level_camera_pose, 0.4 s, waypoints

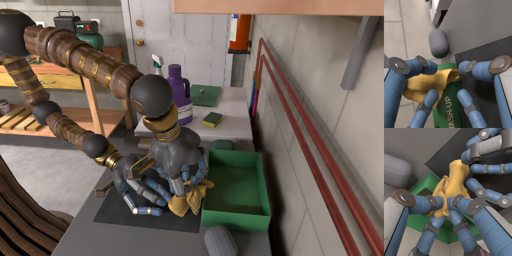R -14 461 482, 22 96 19, 4 -21 98, 10, tips 0 -23 176, 12 -5 180, 4 7 177, -15 -3 178. L -82 549 496, 81 31 -50, -56 67 -48, 55, tips 0 37 179, 37 0 179, 0 -37 179, -37 0 179. Base. Camera 610, 0 52 85, 100 0 0
R497615371522596519504479598010t500500500i500500500m500500500r500500500 L479637374581531450444567452055t500500500i500500500m500500500r500500500 B500500500

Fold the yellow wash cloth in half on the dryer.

R497615370522596519505479598000t500520487i460505469m496465471r536503473 L487637369581531451444567451055
